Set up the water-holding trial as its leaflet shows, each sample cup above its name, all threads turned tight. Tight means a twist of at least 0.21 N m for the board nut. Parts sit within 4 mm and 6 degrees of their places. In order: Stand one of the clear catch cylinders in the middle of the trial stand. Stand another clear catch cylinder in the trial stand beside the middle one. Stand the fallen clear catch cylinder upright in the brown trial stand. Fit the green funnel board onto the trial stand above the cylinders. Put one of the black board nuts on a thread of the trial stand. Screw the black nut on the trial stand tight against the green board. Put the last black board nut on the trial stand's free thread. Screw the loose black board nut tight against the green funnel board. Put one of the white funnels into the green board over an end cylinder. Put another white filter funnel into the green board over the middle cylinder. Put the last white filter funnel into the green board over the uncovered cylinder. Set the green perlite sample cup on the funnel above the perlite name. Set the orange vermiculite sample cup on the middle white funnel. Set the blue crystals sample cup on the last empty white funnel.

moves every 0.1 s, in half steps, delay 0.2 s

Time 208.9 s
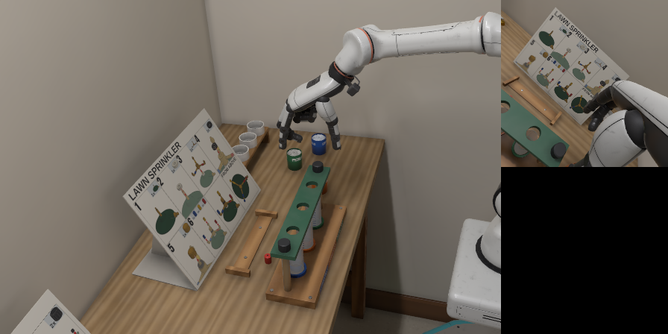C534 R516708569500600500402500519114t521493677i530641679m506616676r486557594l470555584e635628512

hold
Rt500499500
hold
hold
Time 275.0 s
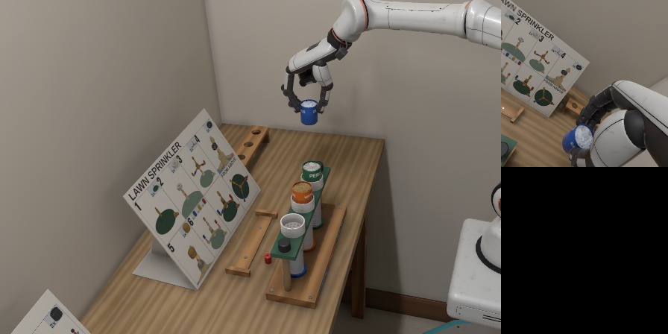C534 R517694590500600500407500538039t522535677i534595678m509596678r486560580l469560572e630628516

R479496395
R478498393
R478498393
R480498392
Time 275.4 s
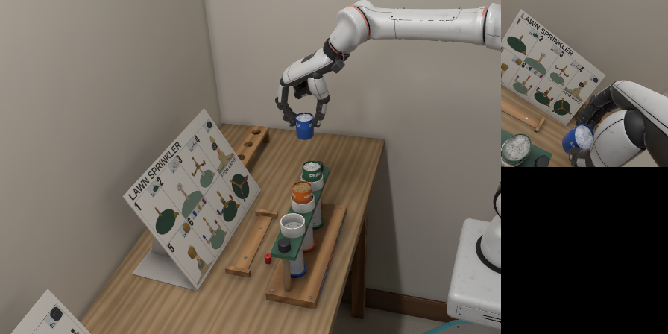C534 R513692570500600501407500538039t522535677i534595678m509596678r486560580l469560572e636628511

R481498394
R479498395
R479500395
R479500395
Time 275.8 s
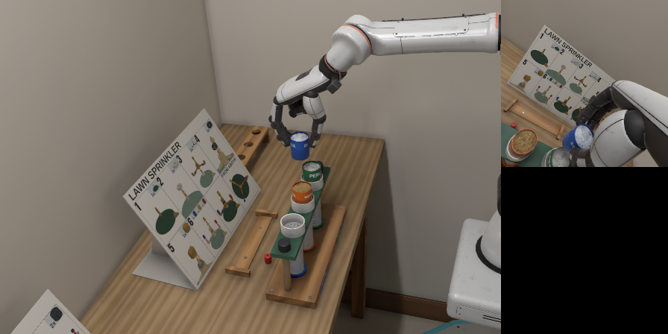C534 R509692547500600501408500538039t522535677i534595678m509596678r486560580l469560572e641628510

R480504392499498501500
R481512396
R482530406
R483544419
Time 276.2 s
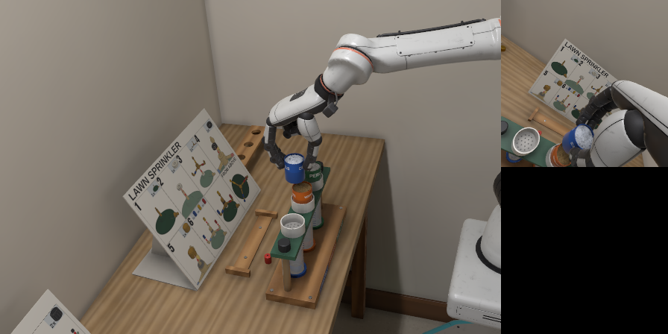C534 R504693521500600501407499538039t522535677i534595678m509596678r486560580l469560572e640628512

R491552447
R496546476
R501528496
hold
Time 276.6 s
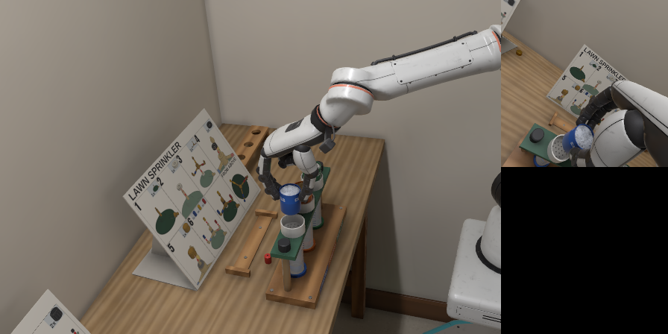C534 R502703506500600501407500538039t522535677i534595678m509596678r486560580l469560572e636628513

hold
R503498500
hold
hold
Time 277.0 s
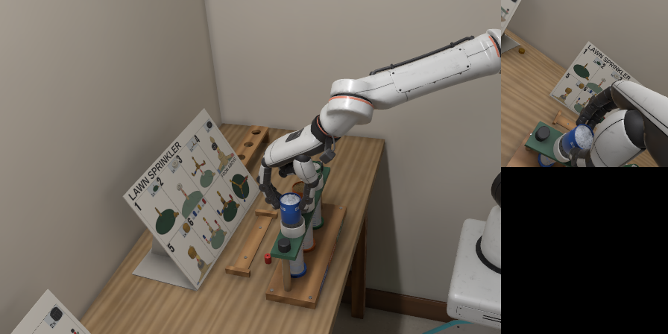C534 R502705505500600500407500538039t522535677i534595678m509596678r486560580l469560572e636628513

R501502501501500499500
R503506500
R504508499503500500500
R504510499503500500500
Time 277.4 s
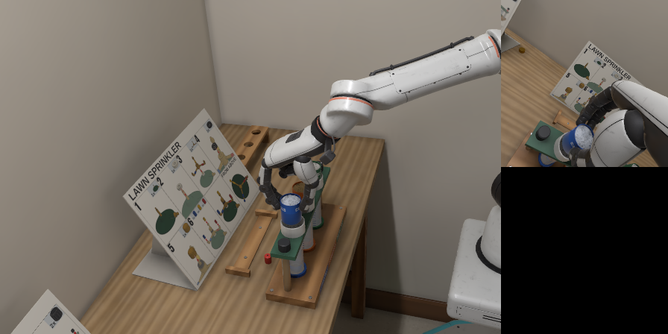C534 R502706505501600501407500538039t522535677i534595678m509596678r486560580l469560572e635628513

R503508500
R501508501
R503510503
R503510503
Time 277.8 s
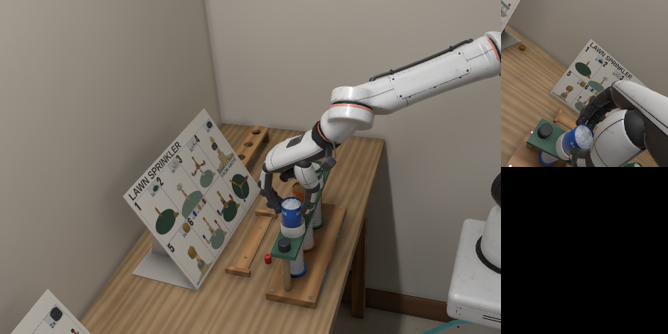C534 R502708505501600502407500538039t522535677i534595678m509596678r486560580l469560572e635628513

R501510501
R501508501
R501508501
R501508501
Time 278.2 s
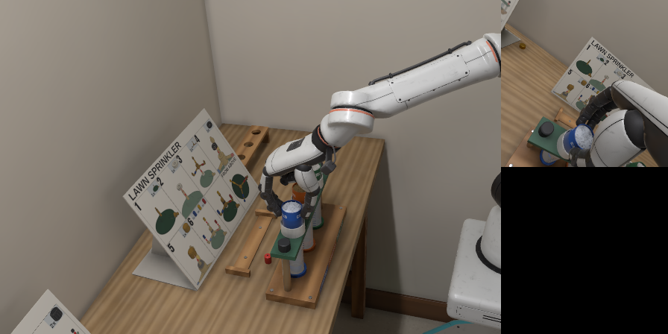C534 R502711505501600502407500538039t522535677i534595678m509596678r486560580l469560572e635628512

R501510501
R503510500
hold
hold
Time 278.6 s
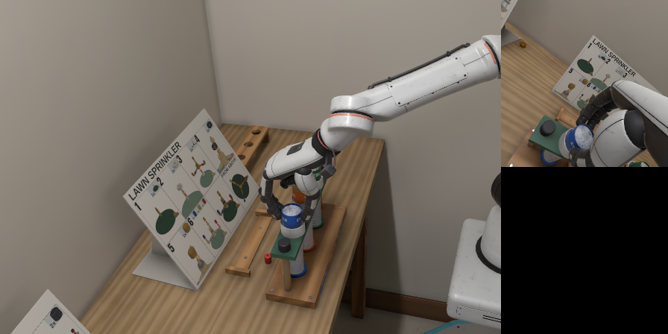C534 R502713505501600502407500538039t522535677i534595678m509596678r486560580l469560572e634628512

hold
hold
R503498503t500515497i500494499m499492498r500501499
R503498506
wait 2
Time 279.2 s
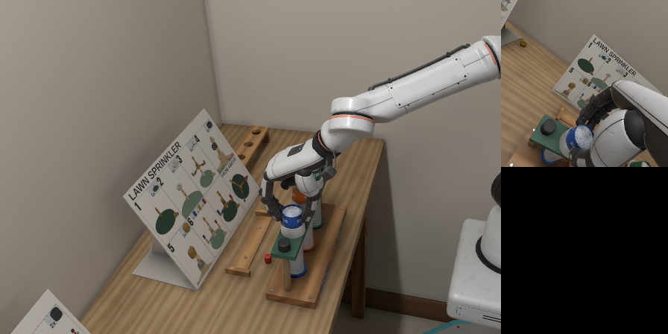C534 R502713505501600502407500538039t521535677i534595678m509596678r486561579l469560572e634628512

hold
Rt500508499i499497500m500496499
Rt501500500i499500500m500499500
Rt500499500i500501500m500501500
Rt500499500i500502500m500502500
Rt500499500i500502500m500502500
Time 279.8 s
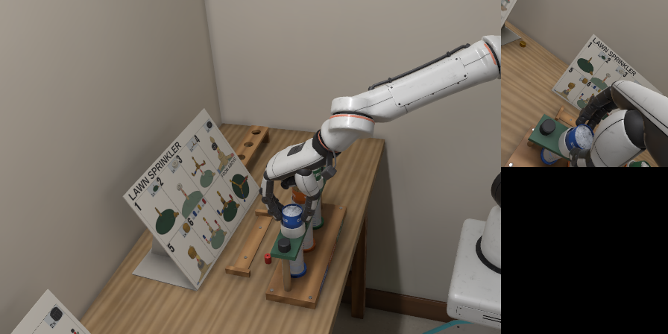C534 R502713505501600502407500538041t521534677i534595678m508597679r486561579l469560572e635628512

R501496501t500498500i500503500m500503500
Rt500492500i500509500m500507500r500498505l501498505
R501492501t500490500i500512500m500511500l500498505
R501478501r500496506l501497508
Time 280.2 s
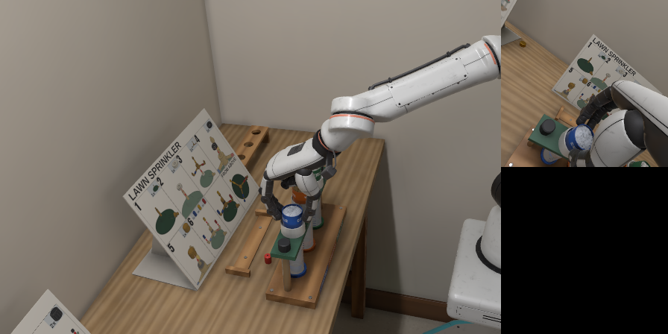C534 R502713505501600502407500538045t521533677i534598678m508600679r486561579l469560572e635628512

R503458503m500504499r500498507l500499505
R506438503r500499506l500501504
R511422500r500501505l501500502
R531420501r500500503l501500502
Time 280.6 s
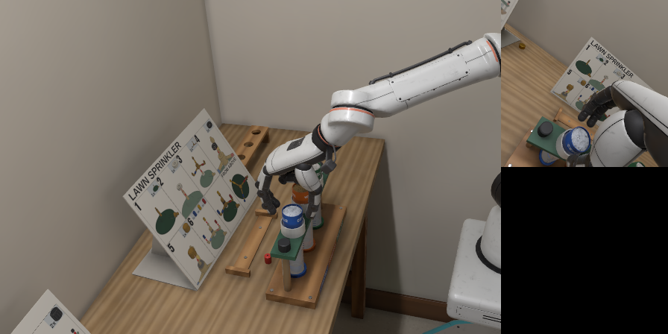C534 R502707506501600502407500538066t521523677i534610678m508610678r486557589l469556581e636628513

R552428502r500500503
R558442503l500499502
R547464502
R527484502
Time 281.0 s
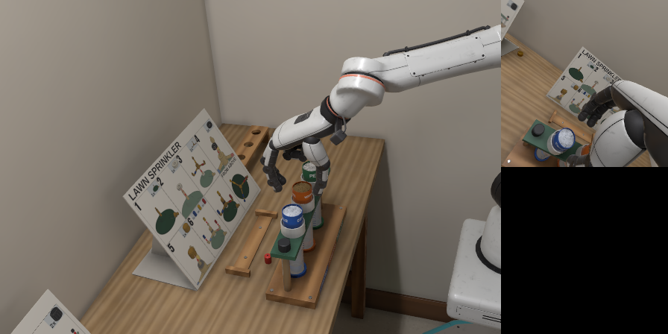C534 R510691506500600502407499538066t521523677i534610678m508610678r486557593l470557583e646629514

hold
hold
hold
hold
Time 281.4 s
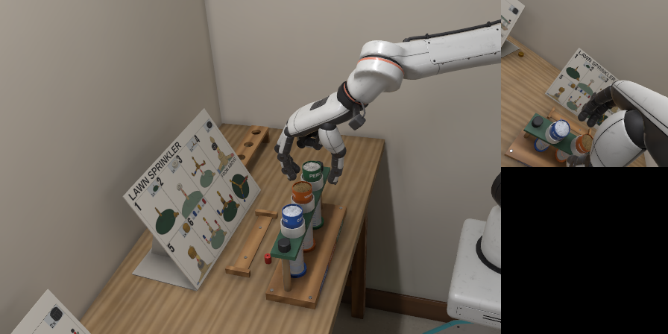C534 R515687506500600502407499538066t521523677i534610678m508610678r486557594l469556584e649629515

hold
hold
hold
hold
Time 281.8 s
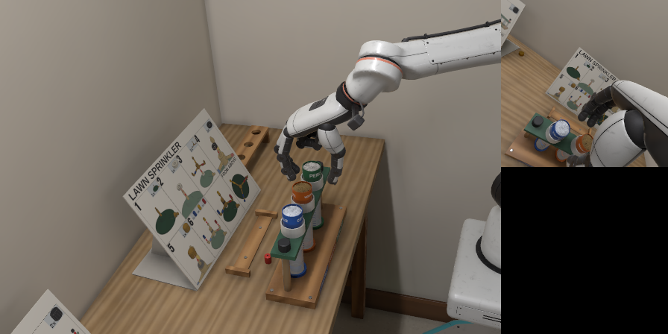C534 R515687506501600502407500538066t521523677i534610678m508610678r486557594l469556584e649629515

hold
hold
hold
hold
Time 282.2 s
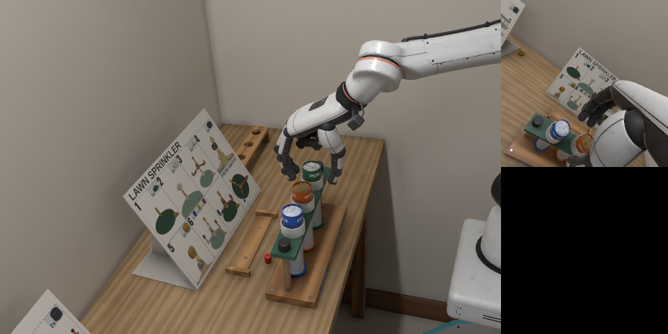C534 R515687506501600502407500538066t521523677i534610678m508610678r486557594l469556584e649629515

done
